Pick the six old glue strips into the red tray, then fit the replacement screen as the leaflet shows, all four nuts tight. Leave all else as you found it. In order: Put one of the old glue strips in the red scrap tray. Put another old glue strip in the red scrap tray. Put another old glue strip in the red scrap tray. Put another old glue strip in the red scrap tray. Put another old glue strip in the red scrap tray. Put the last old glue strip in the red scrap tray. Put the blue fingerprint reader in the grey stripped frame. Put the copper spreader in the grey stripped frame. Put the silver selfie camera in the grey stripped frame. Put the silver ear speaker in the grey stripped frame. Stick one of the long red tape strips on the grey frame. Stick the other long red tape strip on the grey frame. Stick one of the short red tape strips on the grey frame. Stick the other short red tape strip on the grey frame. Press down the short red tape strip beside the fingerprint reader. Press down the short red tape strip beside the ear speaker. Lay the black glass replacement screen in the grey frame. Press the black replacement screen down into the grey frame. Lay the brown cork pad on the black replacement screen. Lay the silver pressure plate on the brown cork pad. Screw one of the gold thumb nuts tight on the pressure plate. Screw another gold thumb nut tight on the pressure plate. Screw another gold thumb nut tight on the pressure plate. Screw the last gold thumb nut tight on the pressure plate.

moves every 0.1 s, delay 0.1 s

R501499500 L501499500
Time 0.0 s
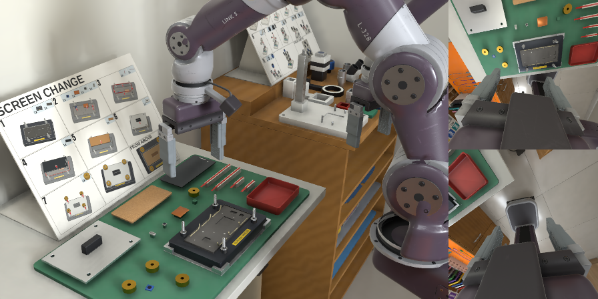C528 R578631504500600500580500560094e624528479 L486623456500600500579500561094e539531427

B504499505
B514495518
B527491535
B539488550
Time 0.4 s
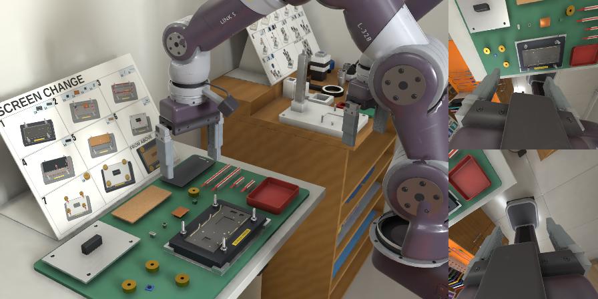C528 R574631505499600500577500563094e621528482 L484622454500600501577499564094e538531428

B547486559
R499501502 B550486563
B550486563
B544487557
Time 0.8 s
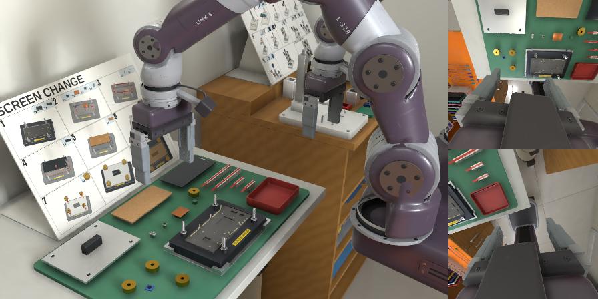C528 R551632517500600500564500576094e604528500 L471623450500600500564500577094e531531433

B536489547
B524493531
B511497514
L503498497
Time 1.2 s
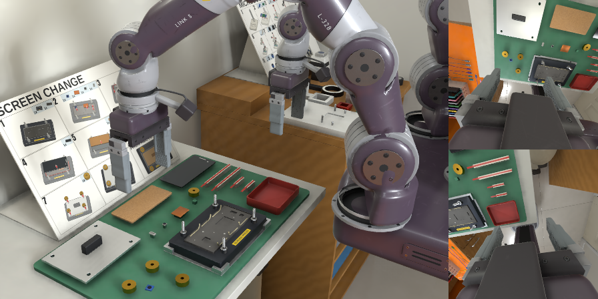C528 R535632522500600499555500584094e587528513 L464623445501600500554500584094e525531435

hold
hold
hold
hold
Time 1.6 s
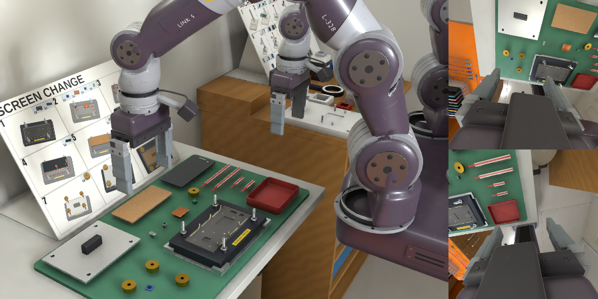C528 R535631520500600500554500584094e587528513 L465623444500600500554500584094e525531435

hold
hold
R503499501 L507502502500500500460
R504500504 L514507506500500500460
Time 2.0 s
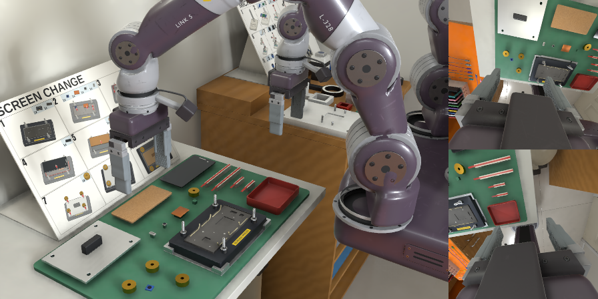C528 R535631521500600500554500584094e586528513 L465623444500600500554500584094e525531435

R505500508 L523514511500500500460
R508499511 L532519514500500501462
R510499513 L539522517
R512499515 L542524518
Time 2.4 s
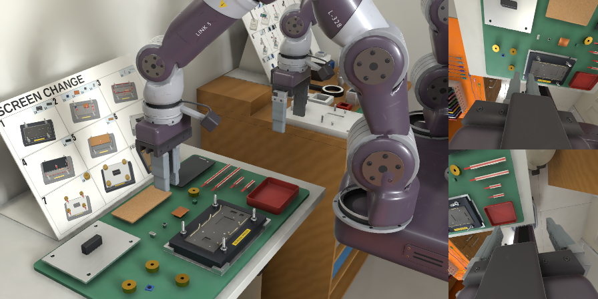C528 R537632525500600500554501584094e588528514 L476630450500600500554500584016e529530437

R512499518 L542526518
R512499519 L540528517
R513500519 L534531515
R514500519 L528533512
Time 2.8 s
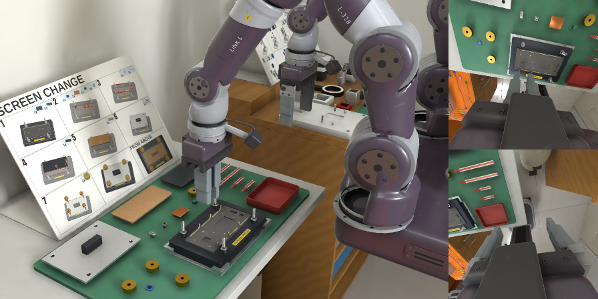C528 R543631533499600499554501584094e590527516 L493643457499600499554501584016e534530441

R513499519 L519532508
R513499519 L510528504
R512500518 L504520502
R511500516 L501512500
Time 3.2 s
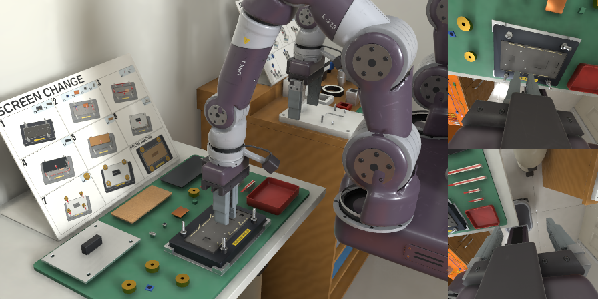C528 R548631541499600499555501584094e593527519 L500657460500600499554500584016e528535447

R510499513 L501505499
R509499511
R507499508 L501499500
R504499505
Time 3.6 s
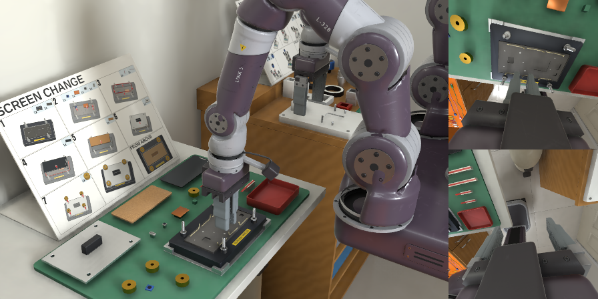C528 R552632547499600500554501584094e595527520 L500659460500600500554500584016e526537448

hold
hold
hold
hold
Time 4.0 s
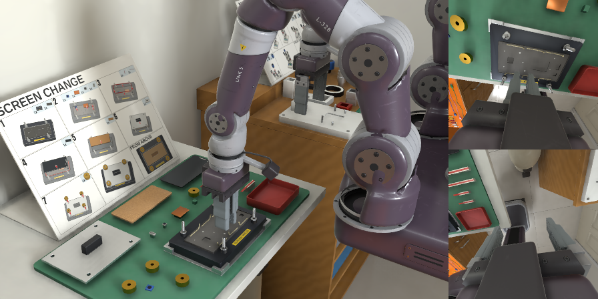C528 R552631548500600500555500584094e595527521 L500659461500600500554500584016e526537448

hold
R502499499
L501498499
hold
hold
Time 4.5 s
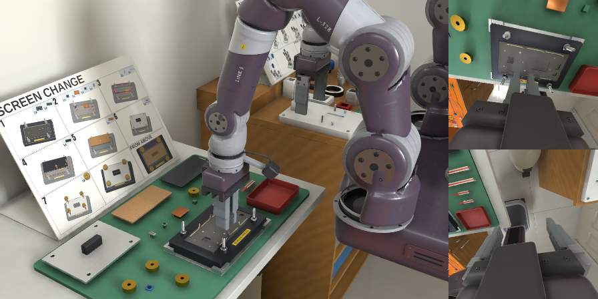C528 R553631548500600500555500584094e595527521 L500659460500600500554500584016e526537448

hold
L500506500
L501511500500499500500
L501511500
L500509500
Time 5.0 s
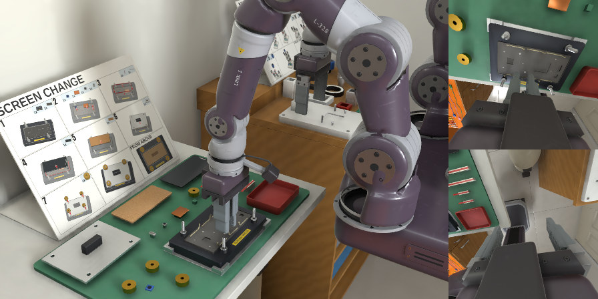C528 R553631548500600500555500584094e595527521 L500661460500600500553500585016e524539449

hold
L501501499
hold
L501499499500500500497
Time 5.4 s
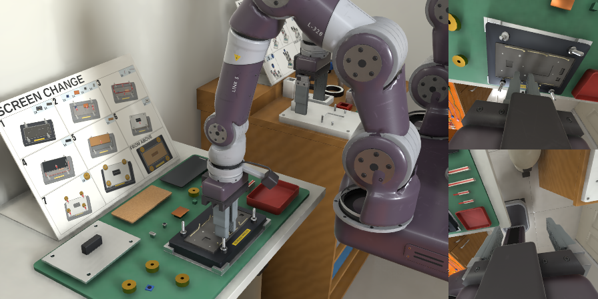C528 R553631548500600500555500584094e595526521 L500664461500600500553500585016e522541450

L501499500
L501499500500500500497
L501499500500500500497
L501499499500500500497
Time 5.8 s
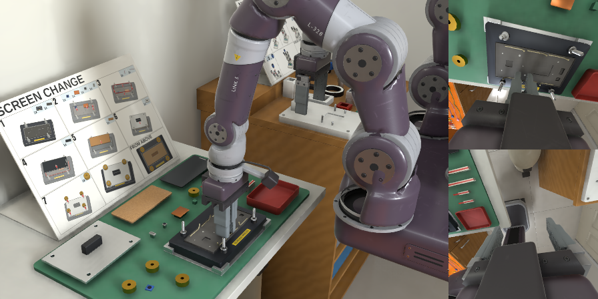C528 R553631548500600500555500584094e595527521 L500664461500600500553500585010e522541450

hold
L501500500500500500497
hold
hold
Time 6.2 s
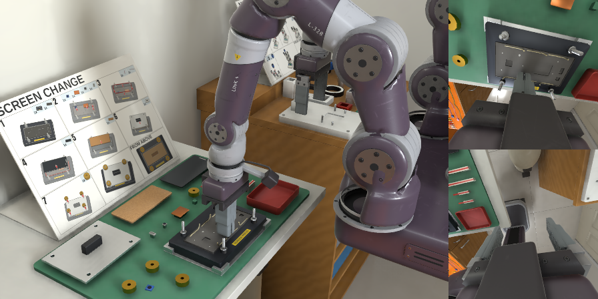C528 R553631548500600500555500584094e595526521 L500664461500600500553500585003e522541450

hold
hold
hold
L501493501
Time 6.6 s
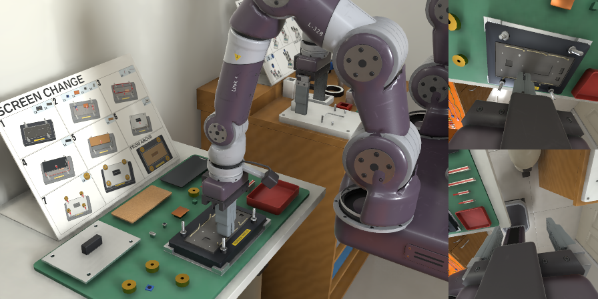C528 R553631548500600500555500584094e595527521 L500664461500600500553500585003e522541450

L502484503
L505473508
L509466515
L519475527
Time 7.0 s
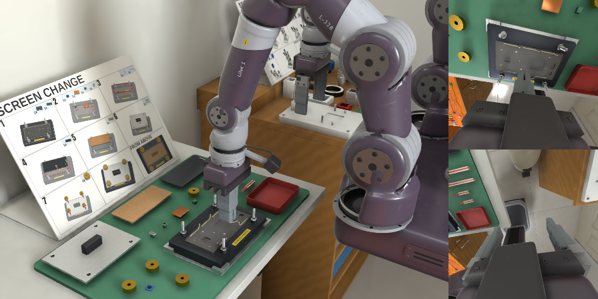C528 R553631548500600500555500584094e595527521 L502655464500600500553500585002e528536448

L529487537
L533495542
L533498543
L533500543
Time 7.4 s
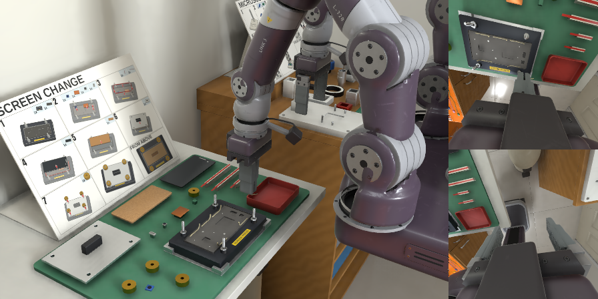C528 R553631548500600500555500584094e595527521 L514650480499600499553501585002e538532453

L534502541
L529512536
L522523528
L513529516
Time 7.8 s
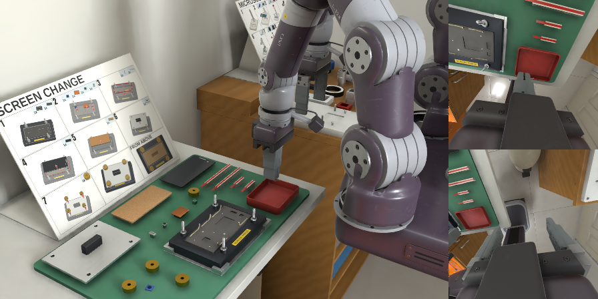C528 R553631548500600500555500584094e595526521 L527654497499600498553502585002e544535463

L505529506
L502522501
L501513499
L501506499
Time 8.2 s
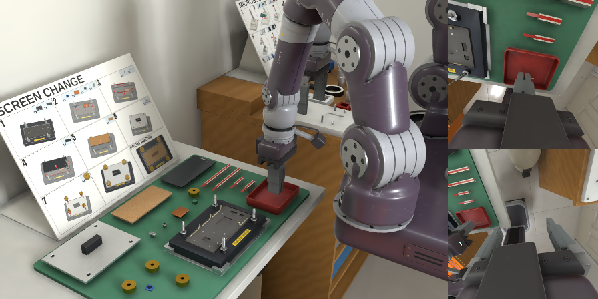C528 R553631548500600500555500584094e595526521 L529665499500600499553501585002e541543473

hold
hold
L500499499
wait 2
L501500499500500500514
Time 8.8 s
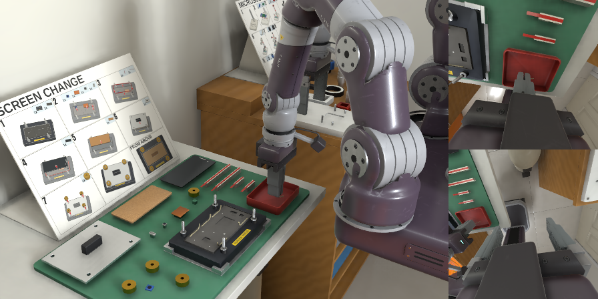C528 R553631548500600500555500584094e595527521 L529666499500600499553500585002e541544474

hold
hold
hold
L500495499
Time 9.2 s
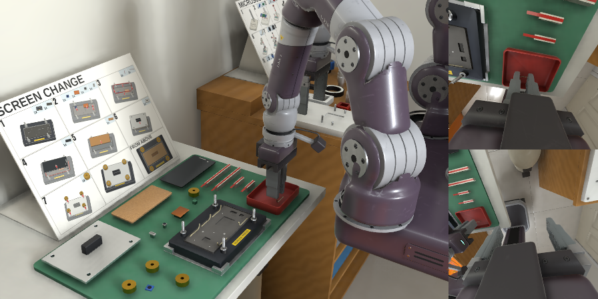C528 R553631548500600500555500584094e595527521 L529666499500600499553500585016e541544474

L500489499
L498482496
L495473491
L488474481
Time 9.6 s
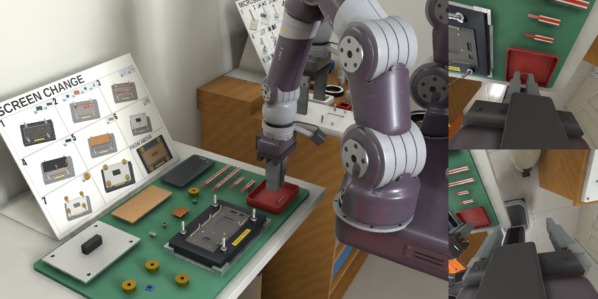C528 R553631548500600500555500584094e595527521 L528660498500600500553500585016e542541471

L479484469
L473493461
L472498459500500501500
L472499459
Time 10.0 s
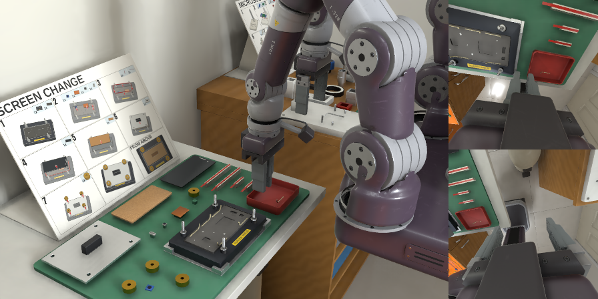C528 R553631548500600500555500584094e595527521 L518654485501600501553499585016e540535459

L472500458
L471500459
L472500459
L473503460
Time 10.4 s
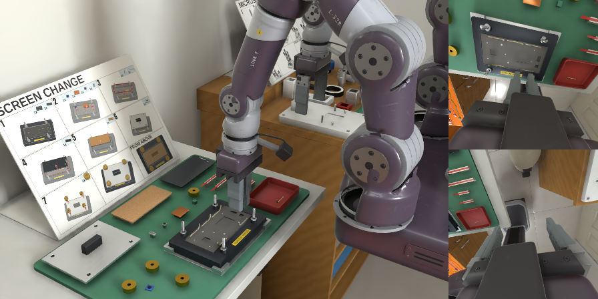C528 R553631548500600500555500584094e595527521 L506654467500600501553499585016e534534450

L475508464
L481513472
L489519483
L494519492
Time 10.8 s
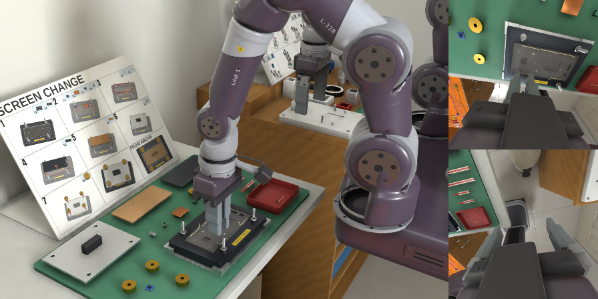C528 R553631548500600500555500584094e595526521 L496658453500600501553499585016e525536443

L499514497
L500508499
L501503499
hold
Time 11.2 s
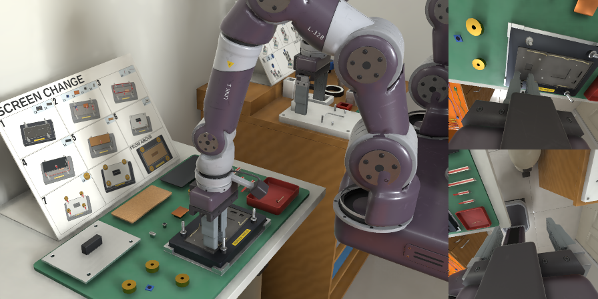C528 R553631548500600500555500584094e595526521 L495664452500600500553500585016e520541444

hold
L501499500500500500497
hold
L501500500500500500497
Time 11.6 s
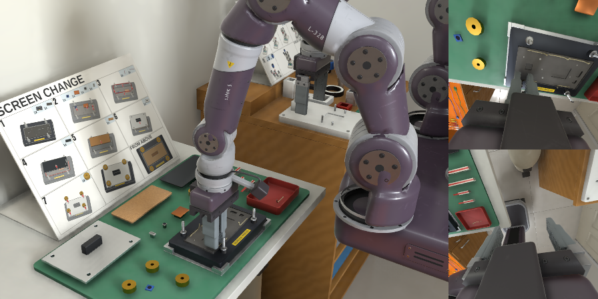C528 R553631548500600500555500584094e595527521 L495664452500600500553500585013e520541444

hold
L501499499500500500497
hold
L500499499500500500497
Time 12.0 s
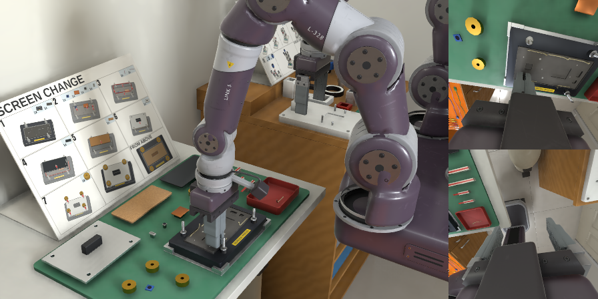C528 R553631548500600500555500584094e595527521 L495664452500600500553500585004e520541444

hold
hold
hold
L501494500
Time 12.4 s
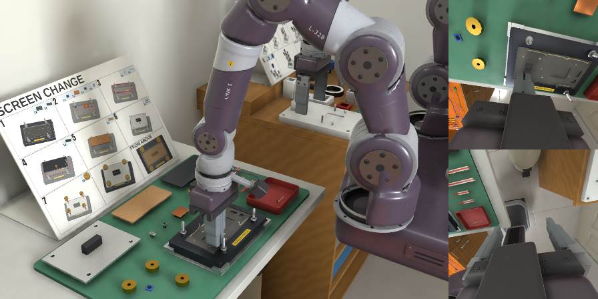C528 R553631548500600500555500584094e595526521 L495663452500600501553499585003e520541444

L502486502499500501507
L504475507499500501507
L508467515
L518474527
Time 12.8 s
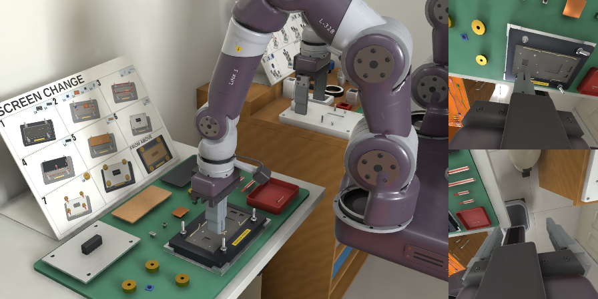C528 R553631548500600500555500584094e595527521 L496655455499600500553501585002e525537443

L526486538
L530494543
L530498544
L531499543
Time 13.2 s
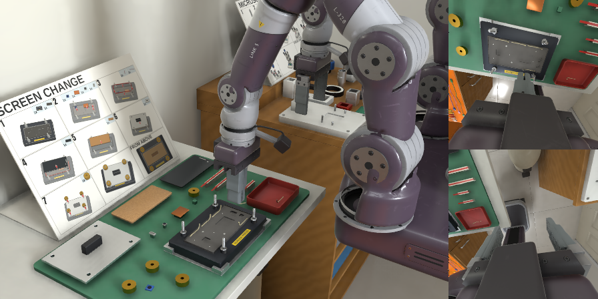C528 R553631548500600500555500584094e595527521 L507650471499600498553502585002e536532448

L531500543
L531500543
L531502542
L526512536
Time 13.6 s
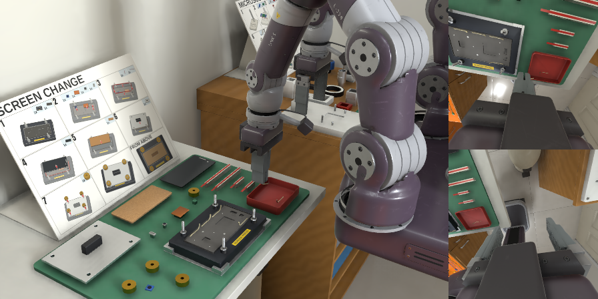C528 R553631548500600500555500584094e595527521 L520650490499600499553502585002e542533458

L520524527
L511529515
L504528505
L501521500
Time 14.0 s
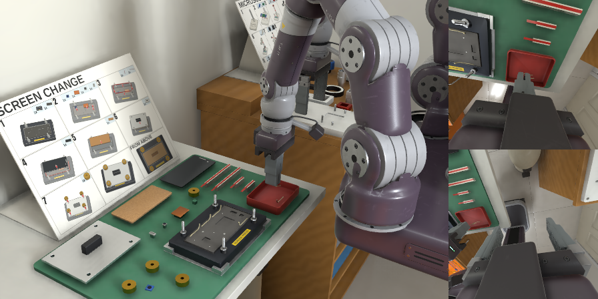C528 R553631548500600500554500584094e595526521 L527660500500600499553501585002e542540470

L501513500
L501506499501500500500
hold
hold
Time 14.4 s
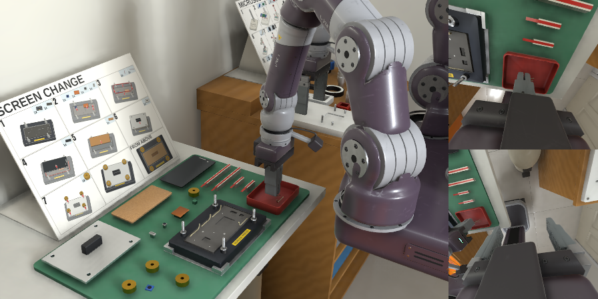C528 R553631548500600500555500584094e595526521 L527666500500600500553500585002e540544474

hold
L500499499500500500514
hold
hold
hold
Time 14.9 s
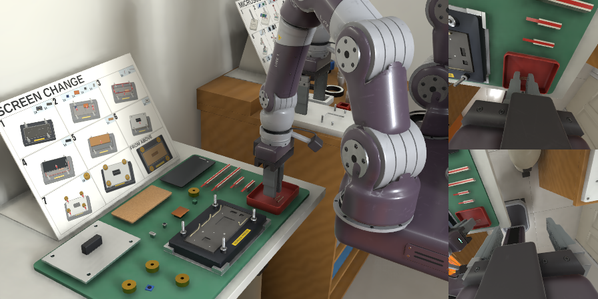C528 R553631548500600500555500584094e595527521 L527666500500600500553500585016e540544474

L501496500
L501490500
L498481495
L494472489
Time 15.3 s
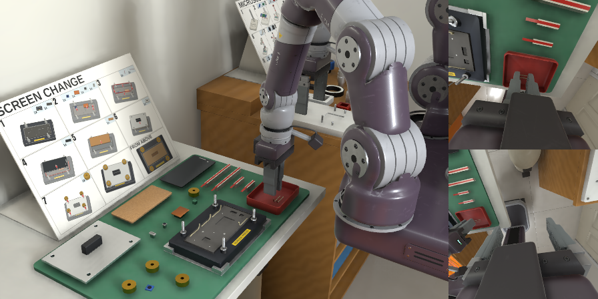C528 R553631548500600500555500584094e595527521 L527664500500600500553500585016e541543473

L487474479
L479484467
L473494459
L471498457
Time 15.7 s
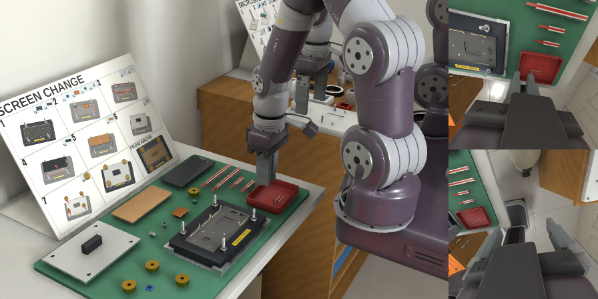C528 R553631548500600500555500584094e595527521 L521654492500600501553499585016e541536462

L473502459
L476507462
L481513471
L488520481
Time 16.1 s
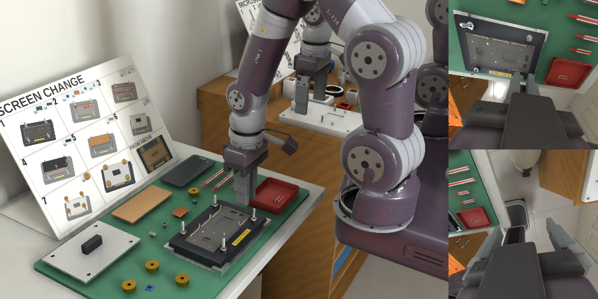C528 R553631548500600500555500584094e595527521 L509655474501600501553499585016e534535453

L494520491
L498515497
L500508499
L501503499
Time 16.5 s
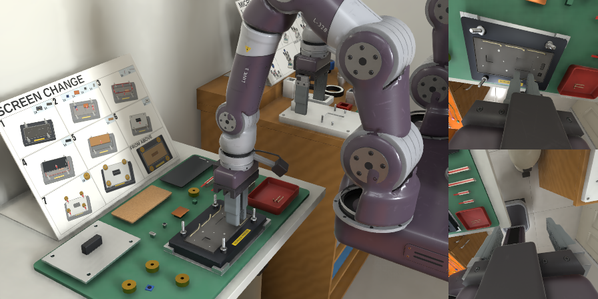C528 R553631548500600500555500584094e595526521 L506663469500600500553500585016e527540454

hold
hold
L501499499500500500497
hold
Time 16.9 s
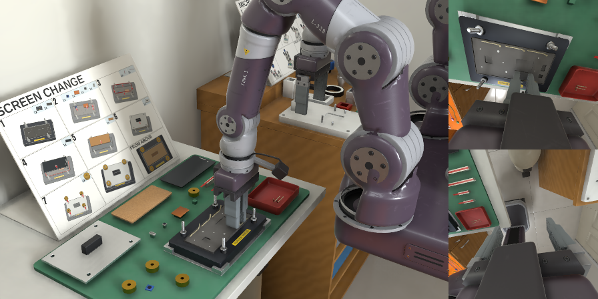C528 R553631548500600500555500584094e595527521 L506664469500600500553500585016e526541455

L501499500500500500497
hold
L500500499500500500497
L500500499
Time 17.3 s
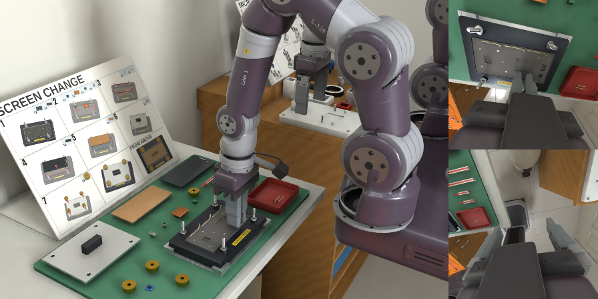C528 R553631548500600500555500584094e595527521 L506664469500600500553500585010e526541455

L501499499500500500497
hold
L500501499
hold
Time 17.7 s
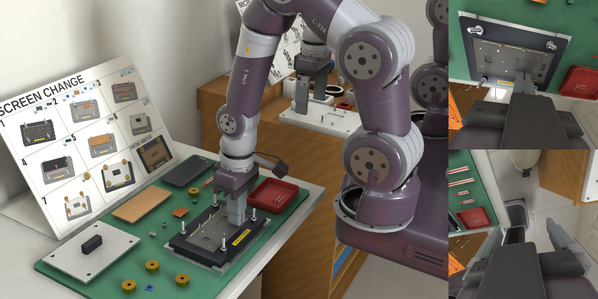C528 R553631548500600500555500584094e595526521 L506663469500600500553500585002e527540454

hold
L501494500500500501507
L501485502
L505473509
